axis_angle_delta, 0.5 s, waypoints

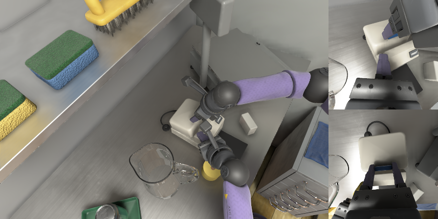R 447 -265 121, 42 -8 -90, -20 -98 0, 40. L 413 -203 101, 64 -57 -51, -67 -74 -1, 0. Camera 346 55 678, 32 -45 -84, -90 -42 -12

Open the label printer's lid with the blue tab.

right position: 2.4 -0.5 1.5; rotation: 0.32 -0.79 -0.53 0.6; gripper: 3.7
left position: 0.1 0.4 1.0; rotation: -0.74 -0.66 0.14 5.1; gripper: 0.0
